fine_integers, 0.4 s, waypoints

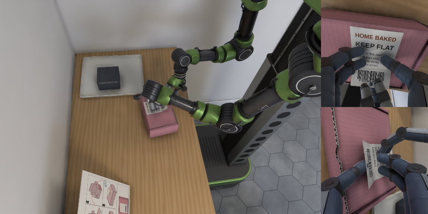R 435 -54 110, 62 49 -62, 69 5 72, 15, tips 0 -19 147, 12 12 146, -12 13 147. L 489 -44 96, -12 1 -99, 14 -99 -3, 23, tips 0 18 143, 12 -24 144, -12 -21 146. Base. Camera 589 595 1123, -11 -52 -85, -99 14 4
43529,-5435,11017,16067,21056,12412,1462,0,-1918,14668,1151,1244,14647,-1152,1265,14675,48936,-4393,9620,-31105,-2257,1930,2326,0,1813,14305,1152,-2381,14412,-1151,-2067,14641,0,0,0

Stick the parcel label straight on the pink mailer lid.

40403,-5886,12248,16081,21149,12409,1551,0,-1833,14468,1151,1401,14653,-1151,1421,14680,48813,-4240,8162,-31141,-2190,2151,2651,0,2194,14485,1151,-2232,14622,-1152,-2111,14620,-12,-2,-2
